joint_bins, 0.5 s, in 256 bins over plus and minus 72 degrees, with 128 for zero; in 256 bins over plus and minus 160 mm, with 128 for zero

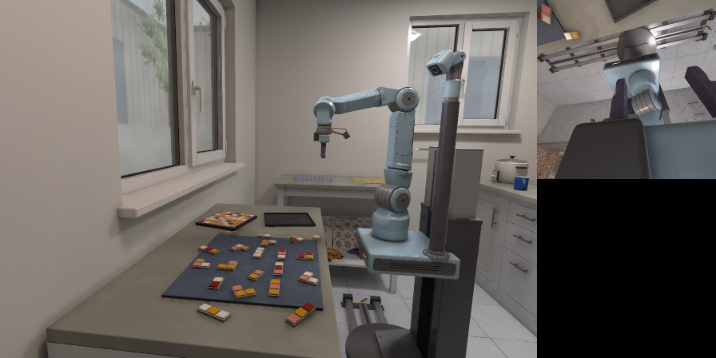R joints -27 -9 -18 112 -30 92 -17, 359 32 304, 0 0 -100, 0 -100 0, 72. Torso joints 464. Base. Camera 413 1313 386, 14 -98 -15, -99 -14 1

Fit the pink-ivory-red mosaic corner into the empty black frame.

128 128 128 128 128 128 128 255 128 127 247 128
